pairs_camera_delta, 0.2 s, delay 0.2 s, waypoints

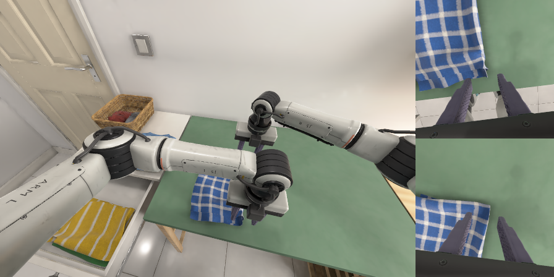R 155 78 619, -4 67 74, 98 18 -11, 50. L 109 238 458, -2 70 71, 98 17 -13, 50. Base. Head 0 45. Camera 1340, 0 -71 -71

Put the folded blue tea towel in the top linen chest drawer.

R: position x=+0 y=+0 z=-1 rotation rx=-0.1 ry=+0.2 rz=+0.1 | L: position x=-2 y=-2 z=-2 rotation rx=-0.1 ry=+0.1 rz=-0.1 | base forward=-1 left=+0 turn_left=+0.0 | head pan=+0.0 tilt=-0.9
